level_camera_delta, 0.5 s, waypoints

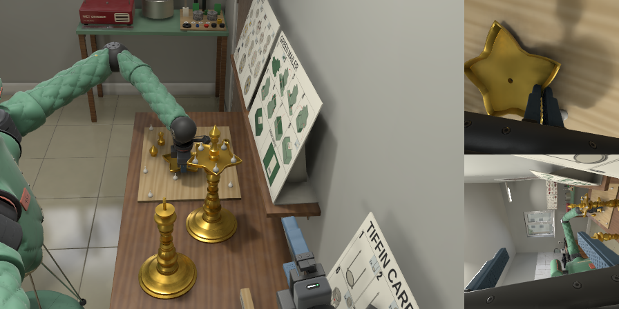R 123 553 499, -20 -7 98, 14 99 10, 110. L -124 1055 1327, -3 97 22, 11 22 -97, 5. Camera 1087, 3 59 80, 100 -5 0

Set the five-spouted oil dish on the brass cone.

R500500501499499500500 L499483506481500498495
